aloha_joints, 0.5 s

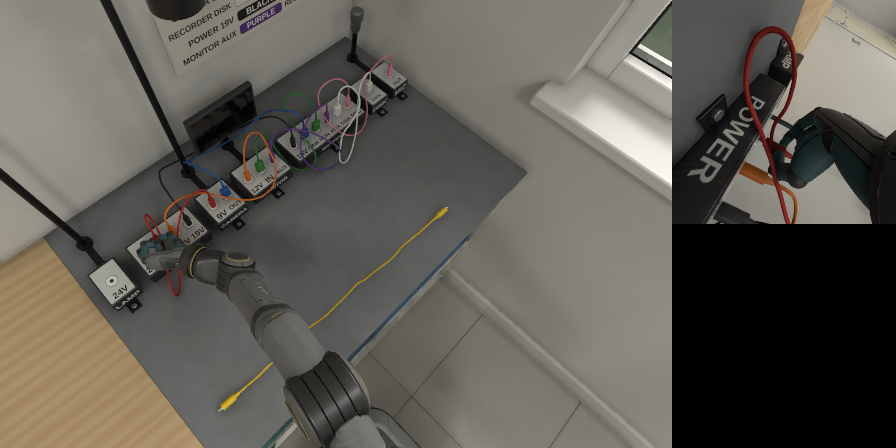R joints 11 65 4 62 -59 -38 -32, 768 -19 867, 92 -22 -32, 26 96 9, 2, tips 15 27 91, 15 46 93, 5 39 53. Torso joints 493. Base. Camera 288 -8 1655, 29 -34 -90, -70 -71 5
[0.195, 1.142, 0.063, 1.088, -1.036, -0.667, -0.566, 0.03, 0.015, 0.027, 0.091, 0.015, 0.046, 0.093, 0.005, 0.039, 0.053, 0.493, 0.000, 0.000, 0.000]

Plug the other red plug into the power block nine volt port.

[0.192, 1.169, 0.062, 1.056, -1.042, -0.663, -0.556, 0.00, 0.018, 0.050, 0.077, 0.020, 0.025, 0.076, 0.005, 0.038, 0.053, 0.493, 0.000, 0.000, 0.000]
